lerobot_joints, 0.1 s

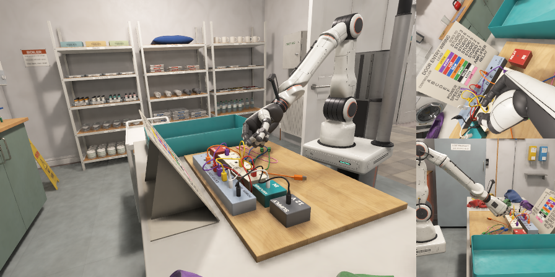R joints 5 -5 136 -38 -9 144, 652 11 151, 73 59 -34, 38 -77 -51, 6, tips 21 47 177, 22 86 179, 9 62 106, -14 57 94, -31 56 85. Torso joints 390. Base. Camera 1194 536 388, -53 -80 -29, -82 57 -6
{"j1.pos": 5.5, "j2.pos": -5.0, "j3.pos": 136.3, "j4.pos": -38.3, "j5.pos": -8.6, "j6.pos": 143.7, "grip.pos": 4, "thumb_x.pos": 21.5, "thumb_y.pos": 46.7, "thumb_z.pos": 176.7, "index_x.pos": 22.2, "index_y.pos": 86.3, "index_z.pos": 178.6, "middle_x.pos": 9.0, "middle_y.pos": 61.9, "middle_z.pos": 105.9, "ring_x.pos": -13.8, "ring_y.pos": 57.0, "ring_z.pos": 94.2, "little_x.pos": -30.5, "little_y.pos": 55.7, "little_z.pos": 84.7, "t1.pos": 390.1, "forward.pos": 0.0, "left.pos": 0.0, "turn_left.pos": 0.0}

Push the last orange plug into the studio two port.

{"j1.pos": 7.3, "j2.pos": -4.6, "j3.pos": 136.5, "j4.pos": -48.3, "j5.pos": -14.8, "j6.pos": 142.8, "grip.pos": 4, "thumb_x.pos": 21.6, "thumb_y.pos": 46.7, "thumb_z.pos": 176.8, "index_x.pos": 22.2, "index_y.pos": 86.3, "index_z.pos": 178.6, "middle_x.pos": 9.0, "middle_y.pos": 61.9, "middle_z.pos": 106.1, "ring_x.pos": -13.9, "ring_y.pos": 57.2, "ring_z.pos": 94.5, "little_x.pos": -29.7, "little_y.pos": 55.2, "little_z.pos": 84.1, "t1.pos": 390.1, "forward.pos": -0.1, "left.pos": -0.1, "turn_left.pos": 0.0}
